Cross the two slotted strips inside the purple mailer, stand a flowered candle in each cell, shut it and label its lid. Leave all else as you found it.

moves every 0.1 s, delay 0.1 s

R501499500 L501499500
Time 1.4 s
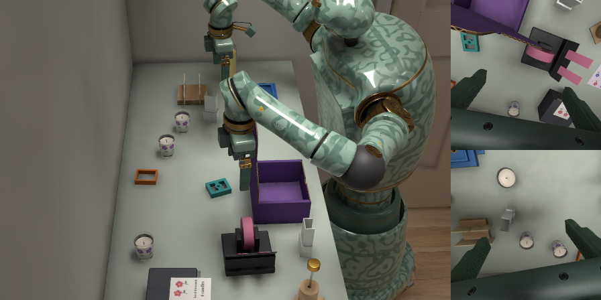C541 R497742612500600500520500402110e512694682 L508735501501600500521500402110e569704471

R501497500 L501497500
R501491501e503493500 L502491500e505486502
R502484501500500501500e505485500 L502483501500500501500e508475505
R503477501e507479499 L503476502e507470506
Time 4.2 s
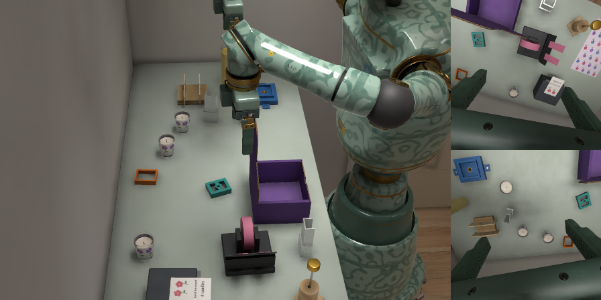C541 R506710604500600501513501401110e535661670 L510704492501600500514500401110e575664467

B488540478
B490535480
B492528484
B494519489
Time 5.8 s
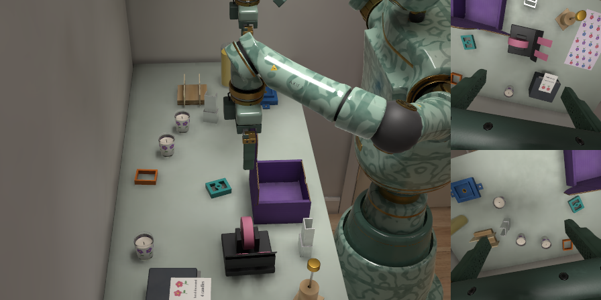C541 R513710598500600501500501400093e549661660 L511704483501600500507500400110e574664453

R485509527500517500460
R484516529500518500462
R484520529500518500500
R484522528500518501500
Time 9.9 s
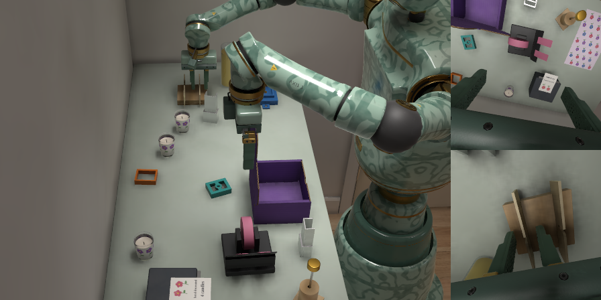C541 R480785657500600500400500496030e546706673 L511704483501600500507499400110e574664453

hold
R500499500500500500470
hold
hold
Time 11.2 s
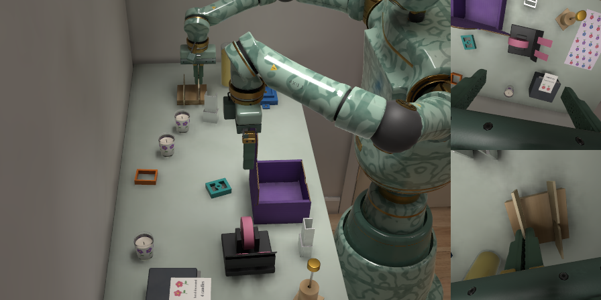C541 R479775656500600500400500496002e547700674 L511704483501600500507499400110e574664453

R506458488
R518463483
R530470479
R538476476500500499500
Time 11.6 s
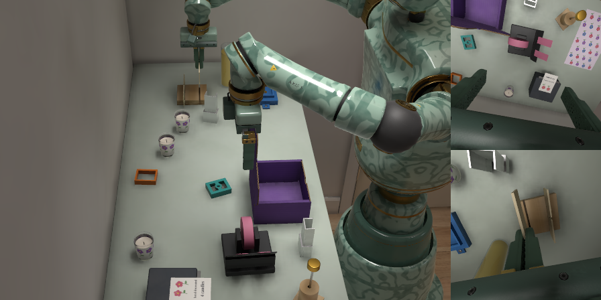C541 R483758650499600500400499496002e551691679 L511704483501600500507500400110e574664453

R542483474
R544487471500499499500
R543490469
R543493467
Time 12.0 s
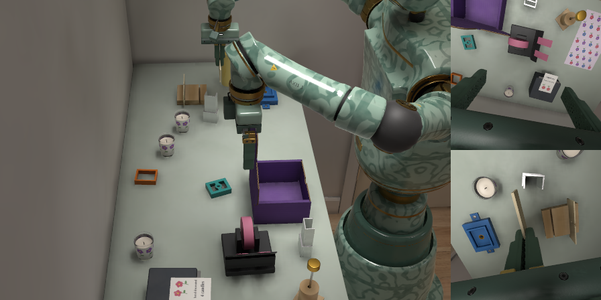C541 R501751638499600500400499495002e557688685 L511704483501600500507500400110e574664453

R541496465
R539498463
R537499461
R535500458
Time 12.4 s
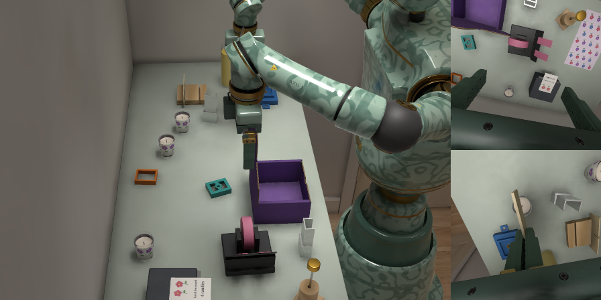C541 R516749625499600500400499495002e556687684 L511703483501600500507499400110e574664453

R532502456
R529504454
R526505453
R523506451
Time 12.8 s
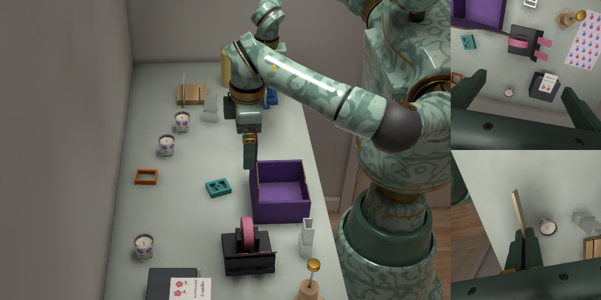C541 R531750603500600501400500496002e545688671 L511703483501600499507499400110e574664453

R520507450
R517508449
R513508448499499499500
R510509447
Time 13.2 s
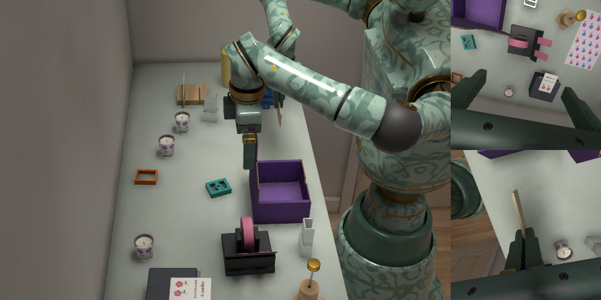C541 R538753584500600501400500495002e537690656 L511703483501600499507499400110e574664453

R507510447
R504510447
R501511447
R499511447
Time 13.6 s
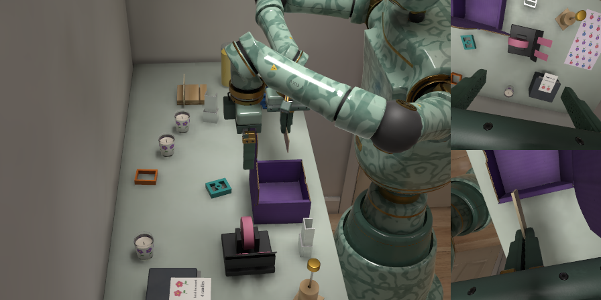C541 R541757562500600501400501495002e532693633 L511704483501600499507499400110e574664453

R497511449
R496510454
R496508466
R497505478
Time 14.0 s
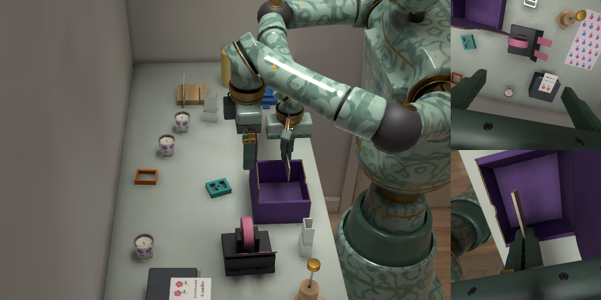C541 R539762538500600501400500494002e535697608 L511704483501600500507499400110e574664453

R499503490
R500501497
hold
hold
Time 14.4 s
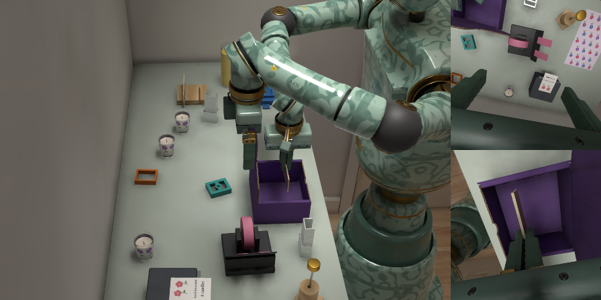C541 R538763534500600500400500495002e536698606 L511704483501600500507499400110e574664453

R498503500
R495508500
R492515499500501500500
R490522499500502500500
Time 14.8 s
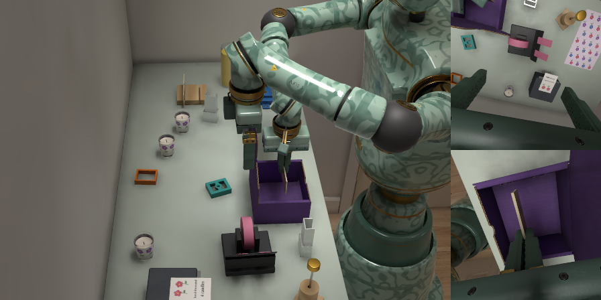C541 R536767534500600500400500495002e536700605 L511704483501600500507500400110e574664453

R493529500
R497532500
R500530500
R501525500
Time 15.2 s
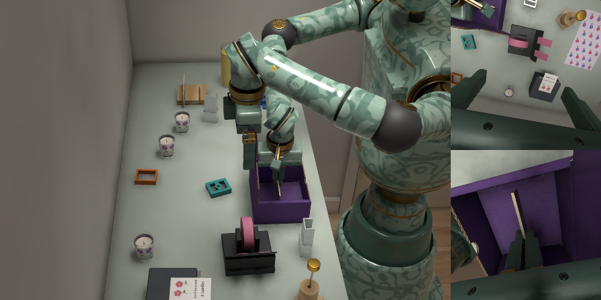C541 R534780534500600500400500496002e537708604 L511704483501600500507500400110e574664453

R500518500500501500500
R500512500
R500507500
R501504500500500501523
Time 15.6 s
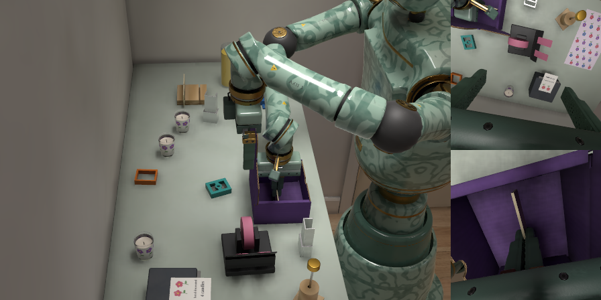C541 R534787534500600500400500497002e538712603 L511704483501600500507500400110e574664453

hold
hold
hold
hold
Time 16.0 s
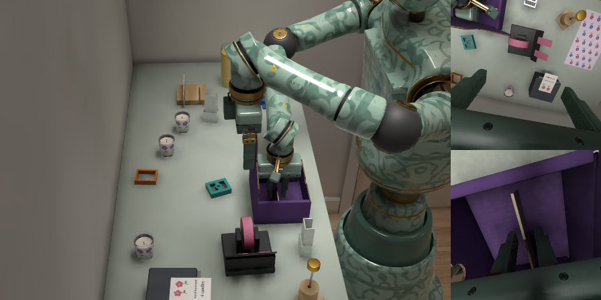C541 R534787534500600500400500497025e538712603 L511704483501600500507500400110e574664453

hold
R500500500
R500498500
R501494500
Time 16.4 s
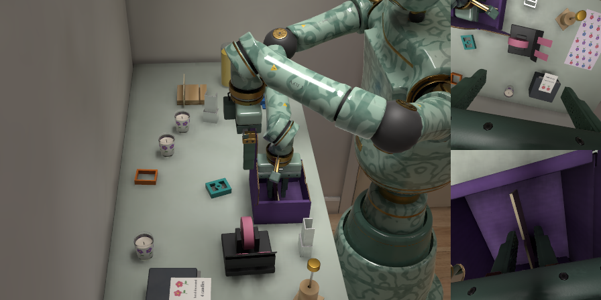C541 R534787534500600500400500497025e538712603 L511704483501600500507500400110e574664453

R502485501
R505475501
R509466501
R513459501
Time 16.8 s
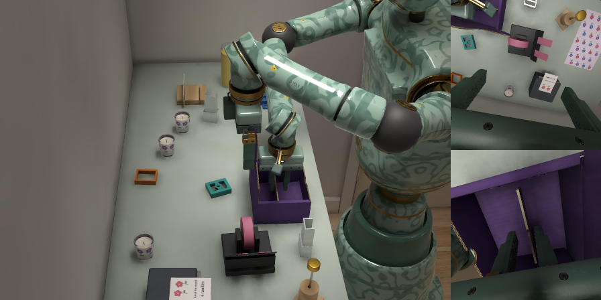C541 R536777534499600500400499497025e537706605 L511704483501600500507500400110e574664453

R512454501e497476504
R508452501e498474504
R503451501
R501450500
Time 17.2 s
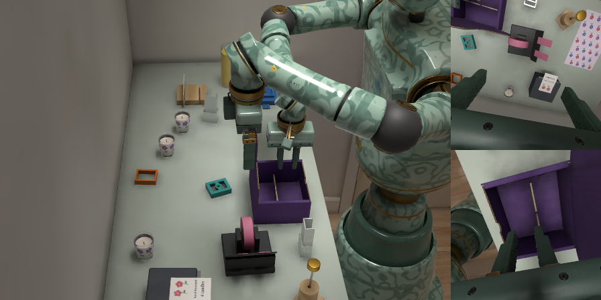C541 R539756534499600500400499497025e536693606 L511704483501600500507500400110e574664453

R501450500
R501450500
R501450500
R500451500
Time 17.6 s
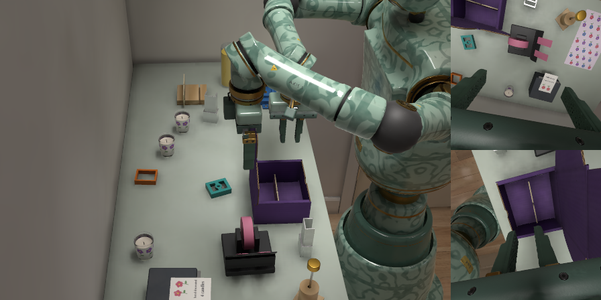C541 R539736534500600500400500497025e537683606 L511704483501600500507500400110e574664454

R500458501
R501470501500499500500
R501483500
R500493500
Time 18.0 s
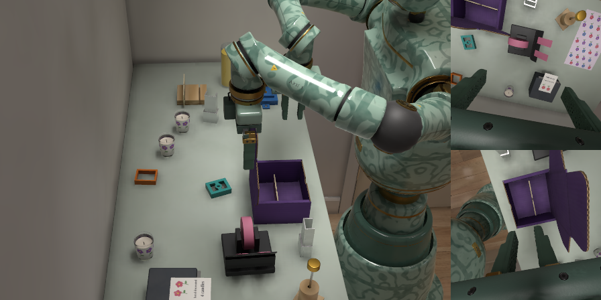C541 R540720534500600500400500496025e541670606 L511704483501600500507499400110e574664454

hold
hold
hold
hold
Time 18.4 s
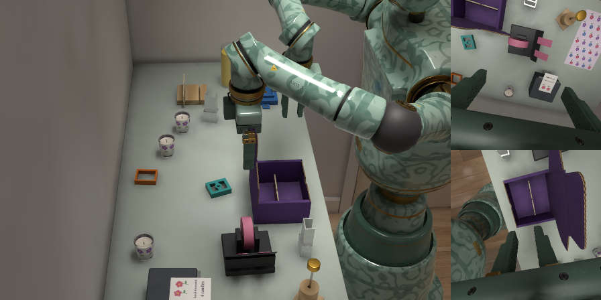C541 R539719534500600500400500496025e541670606 L511704483501600500507500400110e574664454

hold
R501501501
hold
hold
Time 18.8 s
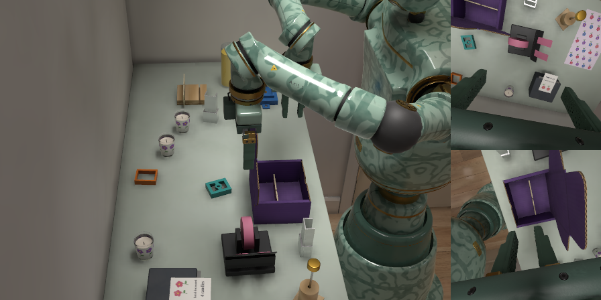C541 R540720534500600500400500496025e541670607 L511704483501600500507500400110e574664454

hold
B501502500
B505510499
B511520498
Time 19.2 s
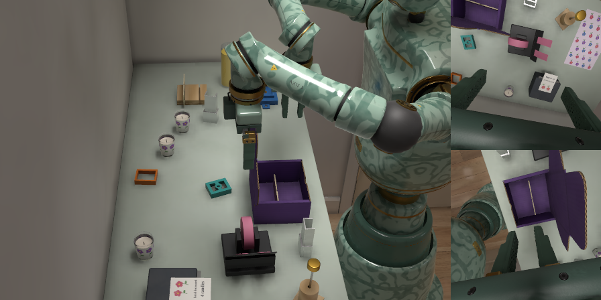C541 R539720533500600499400500497025e540670605 L510703483501600499507499400110e573664452

B516527497
B517529497
B514526498
B509517499
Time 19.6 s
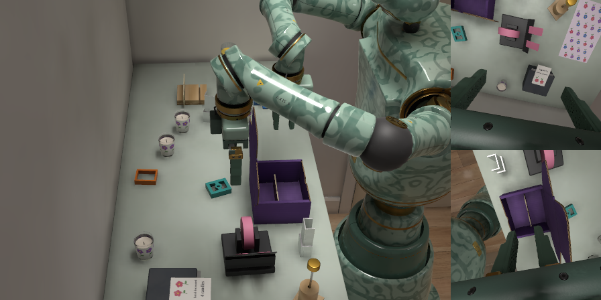C541 R533720522500600500400500497025e535670596 L503704471501600500506500400110e568664443

hold
hold
hold
R500499500
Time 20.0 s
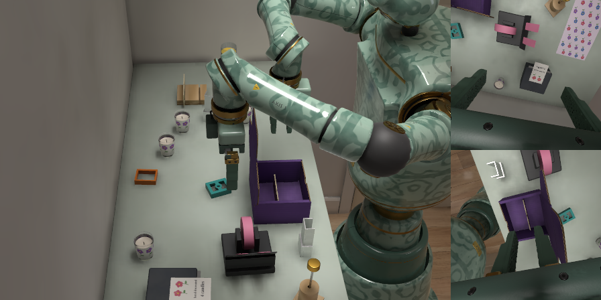C541 R532720520500600500400500497025e534670592 L503703469501600499506499400110e566664439

hold
hold
hold
hold
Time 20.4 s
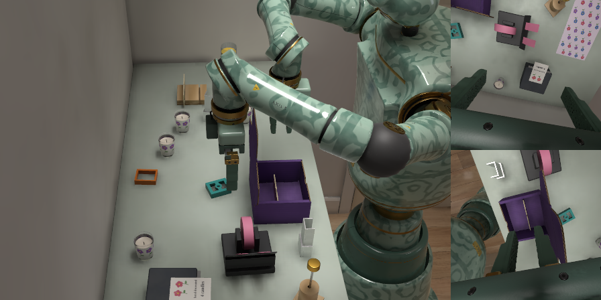C541 R532720520500600500400500497025e534670592 L503703469501600500506500400110e566664438

hold
hold
hold
hold
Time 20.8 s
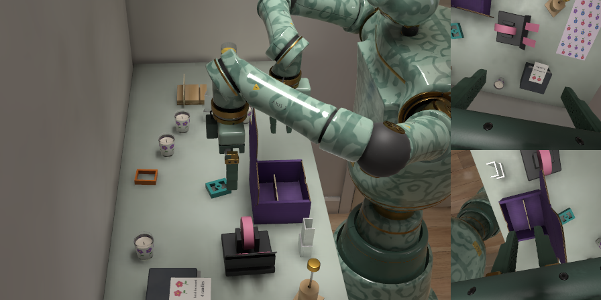C541 R532720519500600500400500497025e534670592 L502704469501600500506500400110e566664438

hold
hold
hold
hold
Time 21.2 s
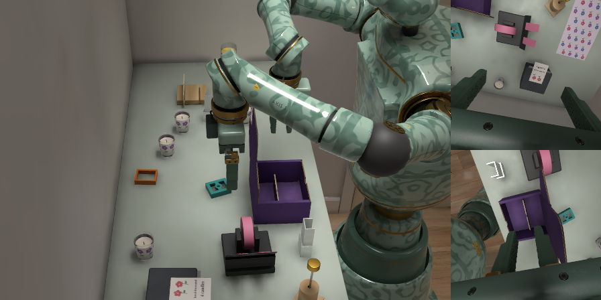C541 R532720520500600500400500497025e534670592 L502704469501600500506500400110e566664438

R501499502
R501499508
R501498516500500500505
R501497531
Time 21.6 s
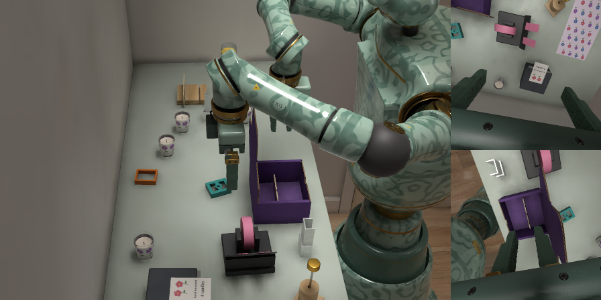C541 R532720522500600500400500497026e533670593 L502704469501600500506500400110e566664438

R501497544
R499498552
R497500554
R494502554
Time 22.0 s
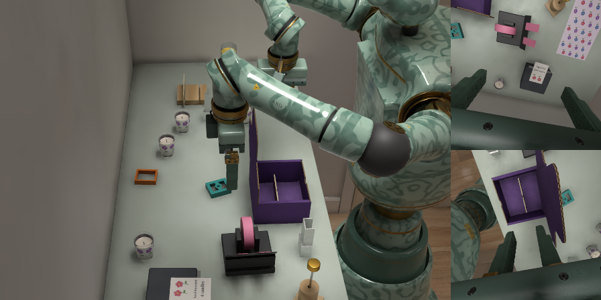C541 R531719544500600499400500497030e531670617 L502704469501600500506500400110e566664438

R490503553
R487505553
R486507552
R483509551
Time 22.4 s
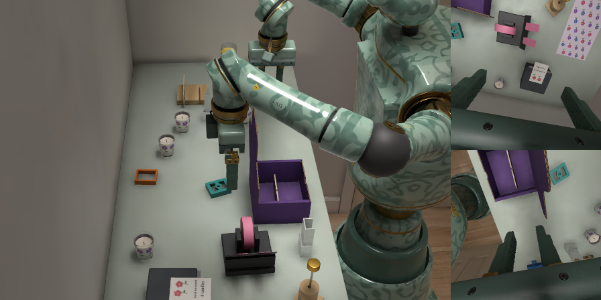C541 R527721564500600499400500497030e533671634 L502704469501600500506500400110e566664438

R481511550
R479512549
R477513547
R475514546501500501500
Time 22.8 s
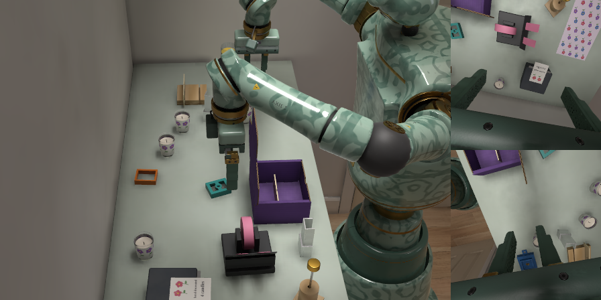C541 R517727588501600499400500497030e542676657 L502703469501600500506500400110e566664438

R474515545
R473517544
R472518543
R471519542
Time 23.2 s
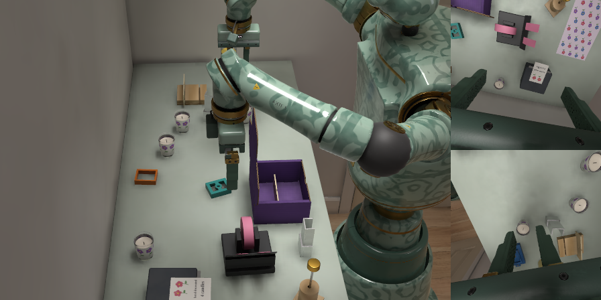C541 R506734608500600499400500497030e549681666 L502703469501600500506500400110e566664438

R470520541
R469521540
R468521539
R468522538
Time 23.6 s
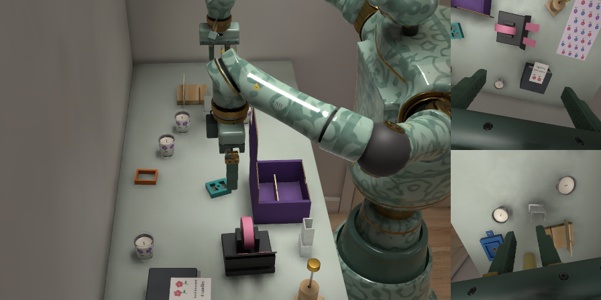C541 R493743626500600500400500497030e550685669 L502703469501600500506500400110e566664438

R468524537
R468525536
R468526536
R469528535
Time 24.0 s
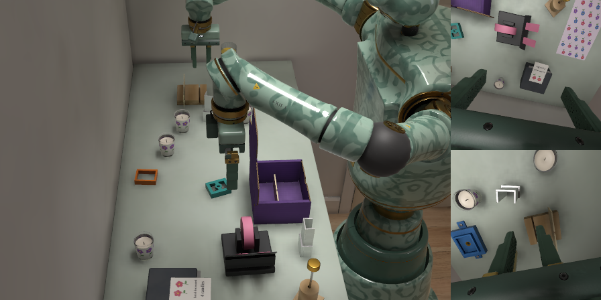C541 R479754642501600500400501497030e546691667 L502703469501600500506499400110e566664438

R471530533
R475533531500499501500
R481533528
R489527520
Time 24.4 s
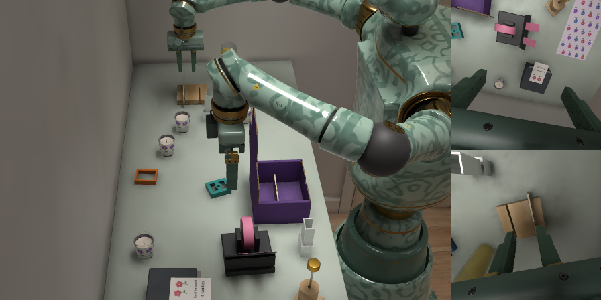C541 R470767654501600499400501496030e541697661 L502704469501600500506499400110e566664438

R495518512
R498508505
hold
hold
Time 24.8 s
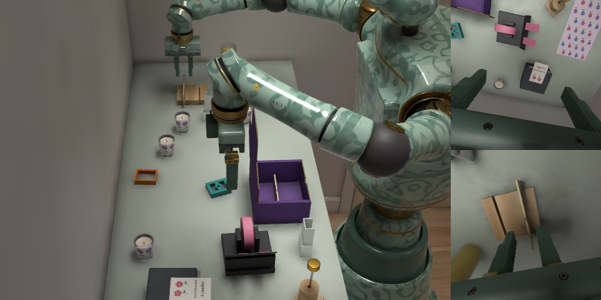C541 R468773659500600500400500496030e538703657 L502703469501600500506499400110e566664438

hold
hold
R500499500
hold
R500499499
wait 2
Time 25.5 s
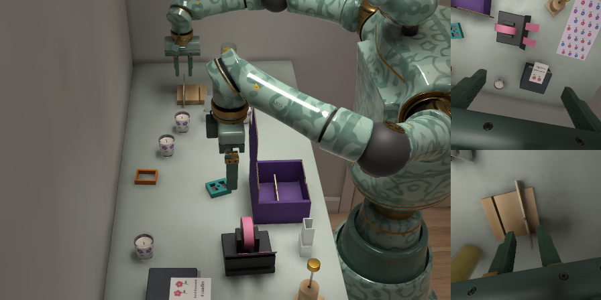C541 R467773659500600500400500496030e538703656 L502704469501600500506499400110e566664438

hold
R500503500
R500508500
R500515500500501500500
R500519500
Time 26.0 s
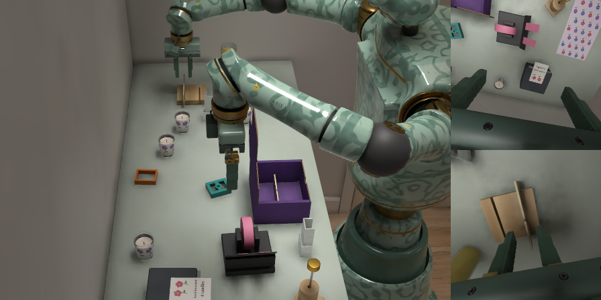C541 R467776659500600500400500496030e538705655 L502704469501600500506499400110e566664438

R501520500
R501517500
R500512500
R500507500
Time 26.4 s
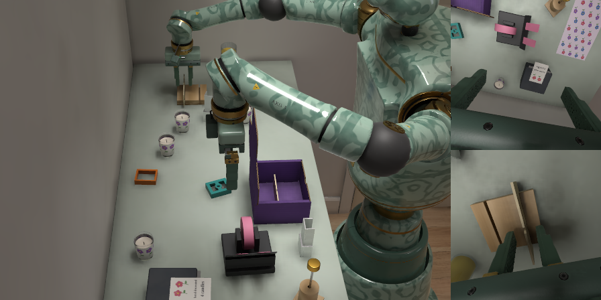C541 R467784659500600500400500497030e537710653 L502704469501600500506499400110e566664438

R500503500
hold
hold
R501499500500500500470
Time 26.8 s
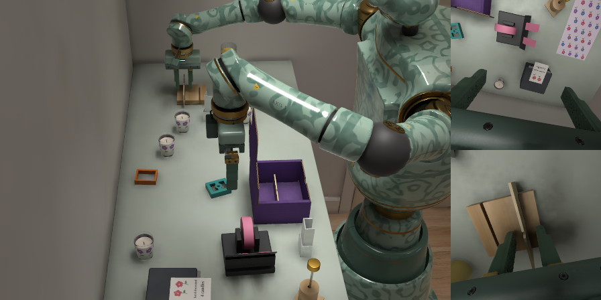C541 R467785659500600500400500497030e537710652 L502703469501600500506499400110e566664438

hold
hold
hold
hold
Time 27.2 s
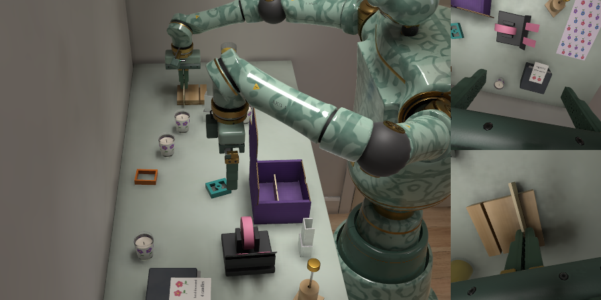C541 R467785659500600500400500497002e537710652 L502704469501600500506499400110e566664438

hold
R500496500 L498496504502500500500
R500491500 L495492510506500500460
R501481500499499501500 L493488519510500501460
R502471498498498502500 L494486529514500501460
